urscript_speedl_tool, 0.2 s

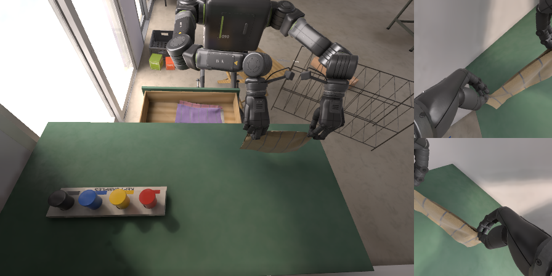R 197 543 389, 2 100 -1, 9 -1 -100, 0, tips 16 42 122, 23 54 125, 6 55 124, -10 43 56, -22 41 51. L 400 541 395, -2 100 -1, 4 1 100, 0, tips 15 -42 123, 24 -54 125, 6 -54 124, -10 -43 56, -22 -42 51. Base. Camera 1529, 5 83 55, 100 -6 0

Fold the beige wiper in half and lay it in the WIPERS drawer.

speedl(in_tool([-0.003, -0.003, -0.002, 0.00, 0.01, 0.00]), a=5) # right
rq_move(255) # right
set_thumb([0.000, 0.000, 0.000]) # right
set_index([0.000, 0.000, 0.000]) # right
set_middle([0.000, 0.000, 0.000]) # right
set_ring([0.000, 0.000, 0.000]) # right
set_little([0.000, 0.000, 0.000]) # right
speedl(in_tool([0.002, 0.001, -0.001, 0.00, 0.00, 0.00]), a=5) # left
rq_move(255) # left
set_thumb([0.000, 0.000, 0.000]) # left
set_index([0.000, 0.000, 0.000]) # left
set_middle([0.000, 0.000, 0.000]) # left
set_ring([0.000, 0.000, 0.000]) # left
set_little([0.000, 0.000, 0.000]) # left
set_base([-0.093, -0.246, 0.00])
